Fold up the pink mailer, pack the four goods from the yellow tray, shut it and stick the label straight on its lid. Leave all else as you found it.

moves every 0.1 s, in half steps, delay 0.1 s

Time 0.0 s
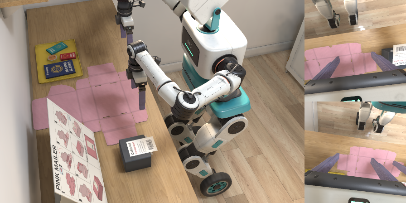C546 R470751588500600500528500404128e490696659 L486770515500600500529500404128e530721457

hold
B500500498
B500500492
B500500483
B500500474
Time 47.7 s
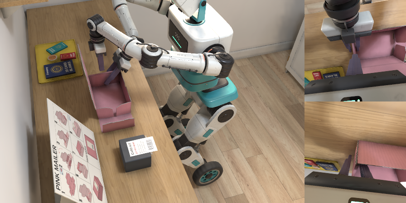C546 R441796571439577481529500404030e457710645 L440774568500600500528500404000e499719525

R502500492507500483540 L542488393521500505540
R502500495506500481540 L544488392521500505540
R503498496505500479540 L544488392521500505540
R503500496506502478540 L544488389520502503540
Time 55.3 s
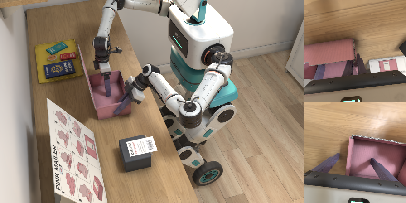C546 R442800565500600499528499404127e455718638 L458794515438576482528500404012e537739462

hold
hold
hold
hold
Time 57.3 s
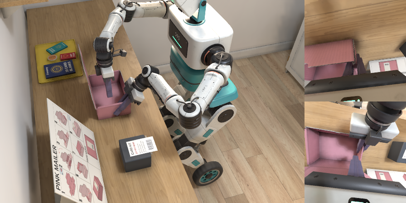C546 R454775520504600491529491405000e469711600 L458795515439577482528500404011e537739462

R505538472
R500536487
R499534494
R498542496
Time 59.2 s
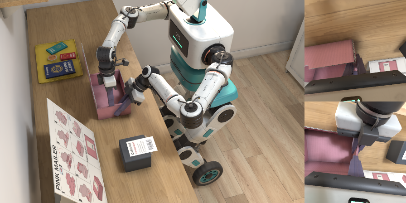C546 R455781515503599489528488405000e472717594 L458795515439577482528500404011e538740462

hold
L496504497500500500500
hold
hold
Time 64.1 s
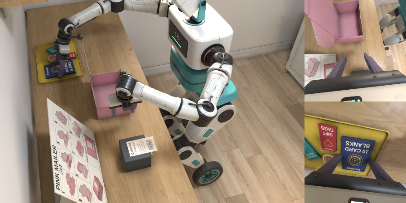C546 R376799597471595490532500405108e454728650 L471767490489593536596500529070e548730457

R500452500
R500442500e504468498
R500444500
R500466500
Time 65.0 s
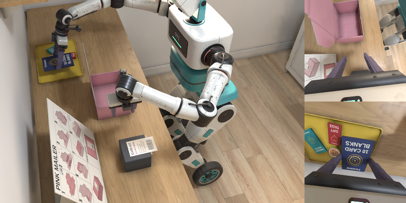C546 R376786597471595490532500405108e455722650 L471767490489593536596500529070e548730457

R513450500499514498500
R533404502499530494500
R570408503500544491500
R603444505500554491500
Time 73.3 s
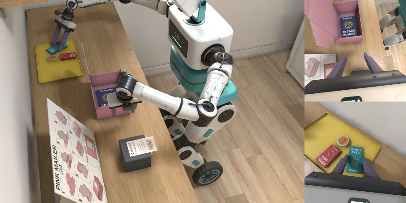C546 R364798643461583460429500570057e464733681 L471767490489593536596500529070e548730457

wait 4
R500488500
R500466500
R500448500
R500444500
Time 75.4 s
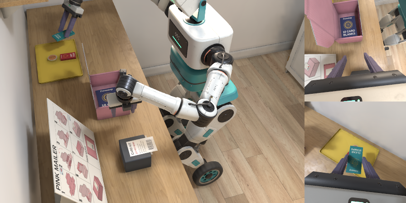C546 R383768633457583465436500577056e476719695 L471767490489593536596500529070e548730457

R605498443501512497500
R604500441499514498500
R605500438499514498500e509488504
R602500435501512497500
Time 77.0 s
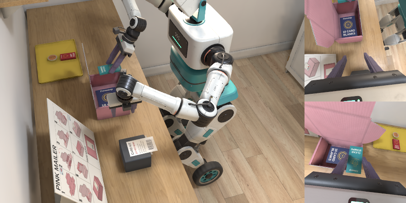C546 R450768561447583485472499596056e465693640 L471767490489593536596500529070e548730457

R508522386e512520393
R500540404
R496560429
R496570463
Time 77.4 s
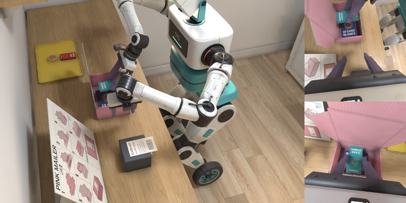C546 R452773536446583486473499596056e467698616 L471767490489593536596500529070e548730457

R497570490
R496568502
R496560502
R498544501
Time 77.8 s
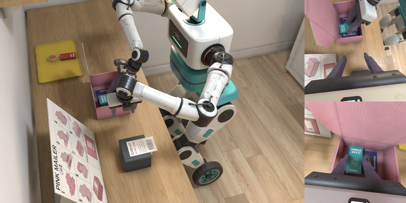C546 R452789532446583485473500596056e466706609 L471767490489593536596500529070e548730457

R500526500498500501510
R501514502500500500509
R500504500500500500500
R500500500
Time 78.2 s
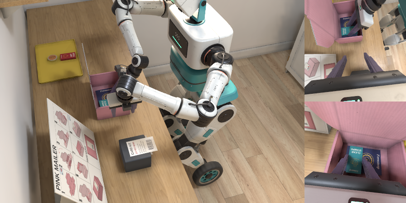C546 R452795532446583485473500596056e466710607 L471767490489593536596500529070e548730457

hold
hold
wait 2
R498454501
R498410505e510448522
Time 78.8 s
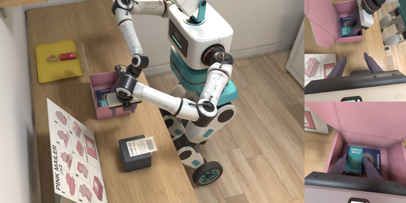C546 R452795532446583485473500596065e466710608 L471767490489593536596500529070e548730457

R499404523
R497422549
R494446581
R494466606
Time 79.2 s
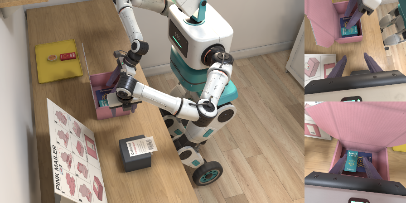C546 R451777537446583484473500596065e466699616 L471767490489592536596500529070e548730457

R493476616501502497500
R490480619502502495500e498486622
R487482619503502494500
R482482617504502491500
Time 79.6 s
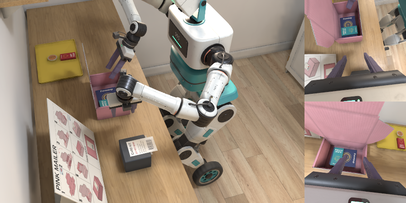C546 R449770561447583484473501596065e464695642 L471767490489592536596500529070e548730457

R471484614504502491500
R458488612504502491503
R444492606506502490500e530534609
R432494596504502491500e533534589
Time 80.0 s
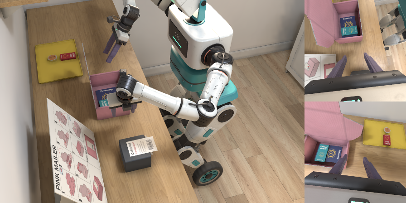C546 R443766586452587486474501596065e467699670 L471767490489592536596500529070e548730457

R421500584504502491500e525536566
R410504577504502491500e515532544
R401508565504502491500
R396510557502502492500
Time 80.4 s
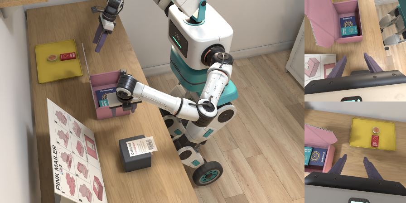C546 R426766605459591488474501597068e473707686 L471767490489593536596500529070e548730457

R394514549503502494500
R392516545503502494500
R392520541503502494500
R395528541503502494500
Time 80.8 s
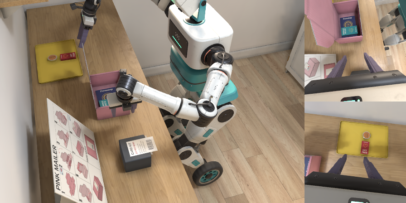C546 R403769616466593491476501597068e470711684 L471767490489593536596500529070e548730457

R409554534503502496500
R431572524501502497500
R462552514502500499500
R488518502
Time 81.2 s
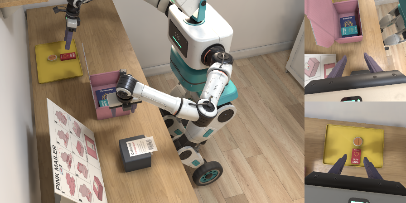C546 R384780624471595492477501597068e463716675 L471767490489593536596500529070e548730457

R498500496
hold
R499504498e502494499
R500528500
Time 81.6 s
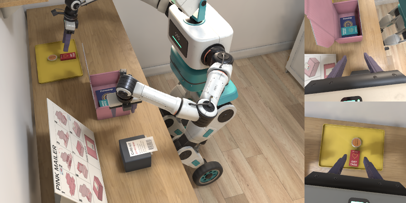C546 R382782625470595493477500597068e463717674 L471767490489593536596500529070e548730457

R500552500500498500500
R501562502500496500500
R499556503
R501544502
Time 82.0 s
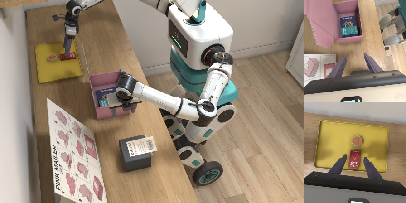C546 R382791625470595492475500597068e462719675 L471767490489593536596500529070e548730457

R500532500
R500516500
R500506500
hold
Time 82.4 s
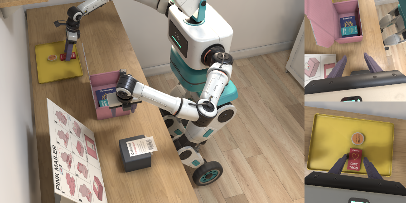C546 R382798625470595492475500597068e462722675 L471767490489593536596500529070e548730457

R500500500500500500470
hold
hold
hold
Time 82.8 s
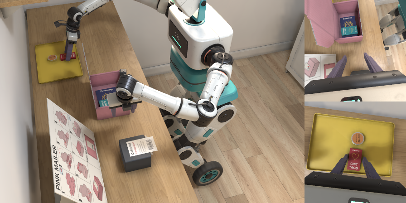C546 R382799625470595492475500597051e462722675 L471767490489593536596500529070e548730457

hold
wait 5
R500496500
R500474500
R500452500
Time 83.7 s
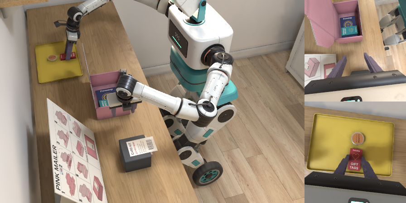C546 R382798625470595492475500597048e462722675 L471767490489593536596500529070e548730457

R500442500
R500446500
R500468500
R500488500
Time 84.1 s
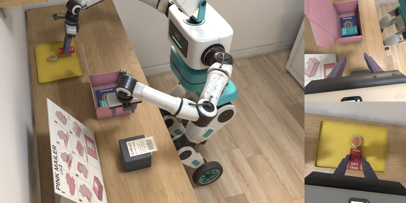C546 R382787625470595492475500597048e463719675 L471767490489593536596500529070e548730457

R500500500
hold
hold
hold
R511454494
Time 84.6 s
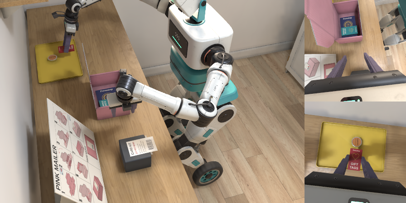C546 R382786625470595492475500597048e463718675 L471767490489593536596500529070e548730457

R526410488e515458506
R558410477500498500500
R588442466
R603470460
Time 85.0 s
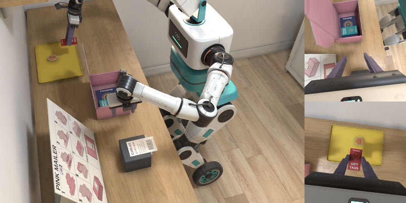C546 R391770621470595492474500597048e466712677 L471767490489593536596500529070e548730457

R609484458
R610494456
R610498451
R607502446e505476493
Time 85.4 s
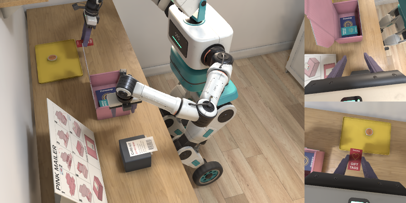C546 R415767612469595492474500597048e471709683 L471767490489593536596500529070e548731457

R602502437e497472479
R596502425e486472458
R585502413e479468436
R567502402499498498500e475464416
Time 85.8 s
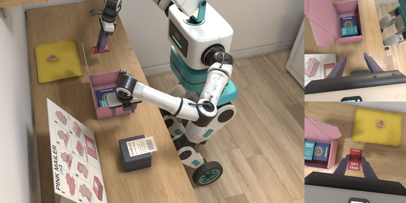C546 R436767598469595492474500597048e470703679 L471767490489593536596500529070e548730457

R551504393e473468401
R533504386e476476390
R518506383e482484384
R508512382e489494383
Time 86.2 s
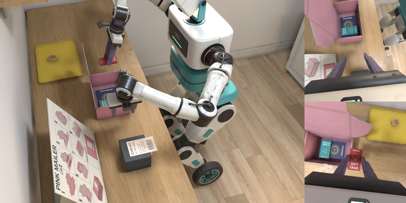C546 R446768574470595492474499596048e465696657 L471767490489593536596500529070e548730457

R502522387
R496544413
R491564441
R491574471
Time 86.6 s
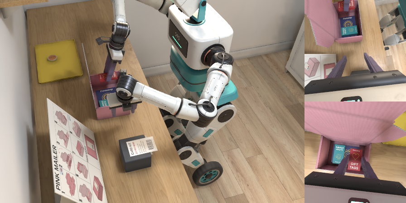C546 R447775553471595492474500596048e463697634 L471767490489593536596500529070e548730457

R495572491
R498568501
R499560503
R499546503
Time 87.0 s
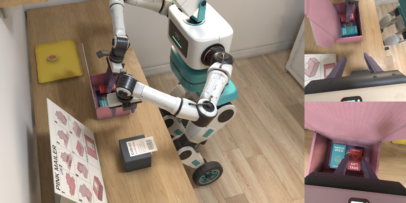C546 R446791550470595492473500596048e460705628 L471767490489593536596500529070e548730457

R498530501500500500510
R500514500500500500509
R500504500
hold
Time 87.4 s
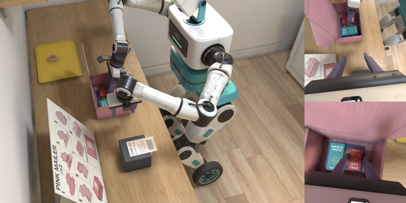C546 R446796550470595492473500596058e459708627 L471767490489593536596500529070e548730457

hold
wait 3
R500456500
R499412503e515454515
R501400518
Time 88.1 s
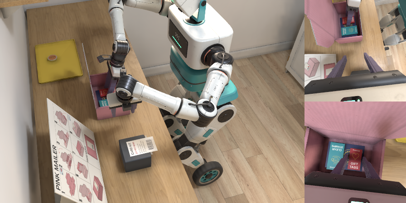C546 R446793550470595491473500596057e460707628 L471767490489593536596500529070e548730457

R501412540
R501438572
R502460599
R500470612
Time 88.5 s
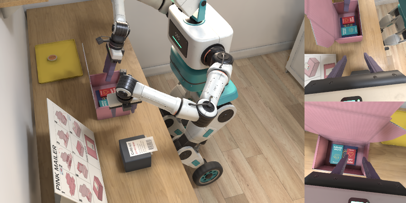C546 R446774559470595491473500596057e462698640 L471767490489592536596500529070e548730457

R492472614502500499503
R474476607e524508607
R455482602502500499506e528516597
R433488591
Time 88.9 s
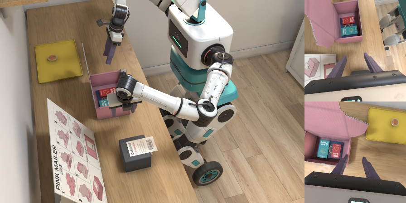C546 R444768583470595491473501596057e466698665 L471767490489592536596500529070e548730457

R416494580502500499508
R404500566
R395502555503500501503
R390504544
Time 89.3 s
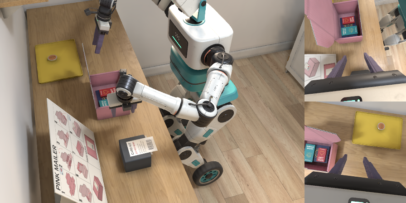C546 R426766601471595491472501596065e469705679 L471767490489593536596500529070e548731457

R389508538e488510486
R387510532e482510476
R387510527e478508464
R386512526499500503500
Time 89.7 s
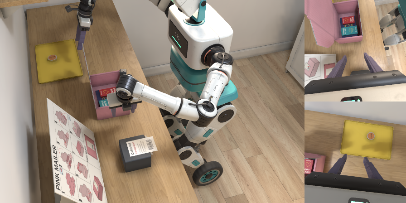C546 R402767610471595491472500596068e466708676 L471767490489593536596500529070e548730457

R386514526
R397516524
R407518521
R417526515
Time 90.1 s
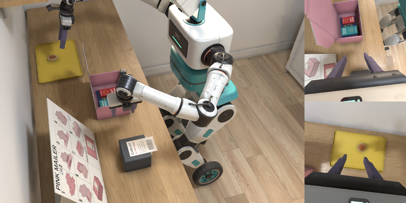C546 R379770616472596491472501596068e460712664 L471767490489593536596500529070e548730457

R432548512
R443562508
R463544504
R486518499
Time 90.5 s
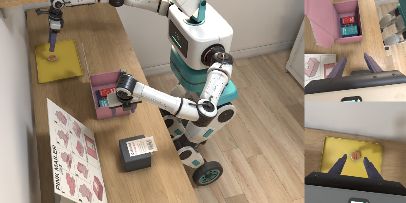C546 R364780620472595491472501596068e455721647 L471767490489593536596500529070e548730457

hold
R498500496501498502500
hold
hold
